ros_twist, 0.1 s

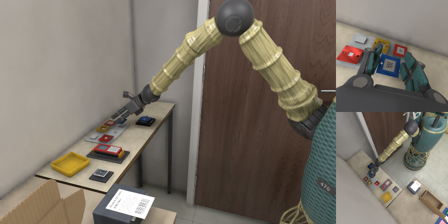R 807 -654 84, 67 -41 -63, -52 -86 1, 55. Base. Camera 825 397 548, -23 -89 -39, -97 25 1

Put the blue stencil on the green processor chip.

twist: {linear: {x: -0.209, y: -0.092, z: -0.001}, angular: {x: 0.00, y: 0.00, z: 0.00}}
gripper: {position: 0.050}
cmd_vel: {linear: {x: 0.000, y: 0.000}, angular: {z: 0.00}}
